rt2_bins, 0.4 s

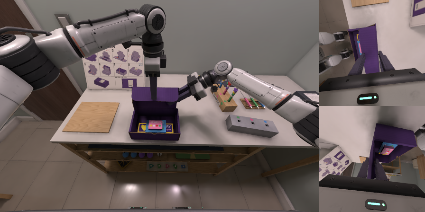R 551 -54 923, 0 77 -64, -100 0 0, 23. L 530 23 995, 0 1 -100, 100 0 0, 52. Base. Head 0 48. Camera 148 0 1327, 67 0 -74, 0 -100 0

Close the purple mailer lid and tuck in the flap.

0 128 128 129 128 127 129 78 128 128 128 128 128 128 151 128 128 128 128 128
